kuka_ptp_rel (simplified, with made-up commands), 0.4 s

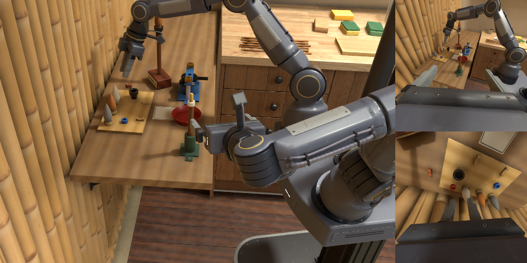R joints 19 39 -6 59 -1 58 -38, 621 -435 129, 34 8 -94, -20 98 1, 29. L joints 17 9 7 97 49 84 72, 420 151 325, 5 -94 -33, -100 -5 -1, 110. Torso joints 501. Base. Camera 611 853 860, -16 -77 -61, -99 17 4

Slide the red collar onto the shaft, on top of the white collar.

R: PTP_REL {A1 3.47, A2 8.19, A3 1.05, A4 -8.14, A5 1.08, A6 0.28, A7 -3.13}
R: GRIP(29.1)
L: PTP_REL {A1 0.05, A2 -0.07, A3 -0.03, A4 0.06, A5 0.01, A6 0.06, A7 -0.06}
